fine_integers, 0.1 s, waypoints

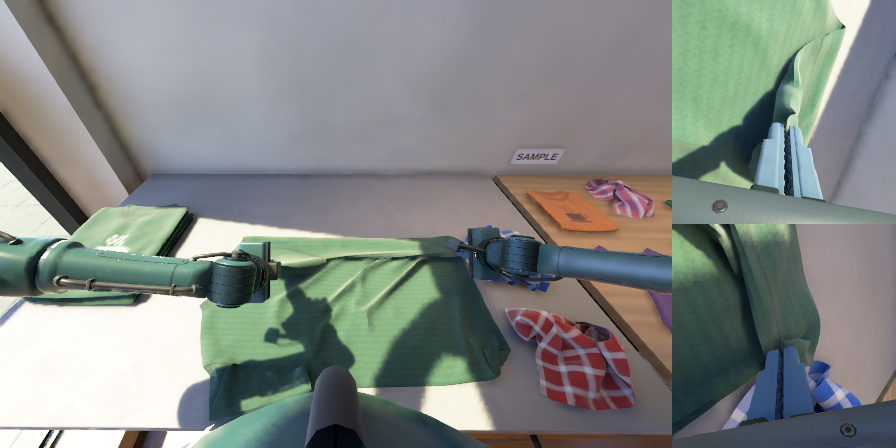R 564 -326 844, 70 0 -71, 71 0 70, 2. L 490 154 879, 72 1 -70, 70 1 72, 3. Base. Head 0 41. Camera 113 0 1335, 75 0 -66, 0 -100 0
56364,-32623,84405,17642,17630,7308,242,48968,15390,87910,17437,17631,7512,298,0,0,0,-8,7218

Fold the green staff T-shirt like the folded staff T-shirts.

56153,-31849,84266,17635,17623,7311,0,47991,16525,87842,17415,17606,7544,0,-43,-4,0,-8,7347
